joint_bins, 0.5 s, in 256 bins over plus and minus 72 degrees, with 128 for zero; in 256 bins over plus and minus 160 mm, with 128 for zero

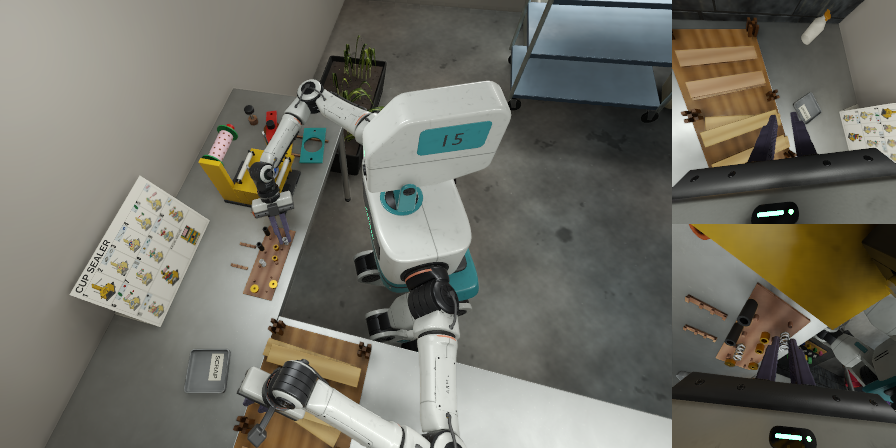R joints 85 57 -98 108 -73 59 -52, 423 -143 38, -4 50 -86, -100 -8 0, 18. L joints 130 74 -98 109 -87 90 -85, 484 379 307, 51 0 -86, 75 -50 44, 25. Torso joints 256. Base. Camera 231 449 1209, 1 -46 -89, -98 16 -9

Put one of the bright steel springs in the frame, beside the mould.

136 131 134 131 134 138 131 0 128 128 128 128 128 128 128 51 128 128 128 128
